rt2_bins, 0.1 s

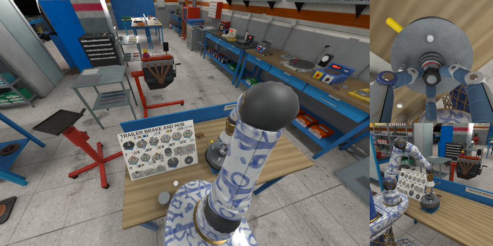R 350 -200 984, 0 0 -100, -98 -20 0, 29, tips 0 -22 146, 20 12 146, -20 10 147. Base. Head -15 46. Camera 18 130 1616, 67 -18 -72, -26 -97 0

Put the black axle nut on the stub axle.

0 128 128 128 129 128 168 185 128 127 128 129 129 128 126 129 128 128 128 128 128 128
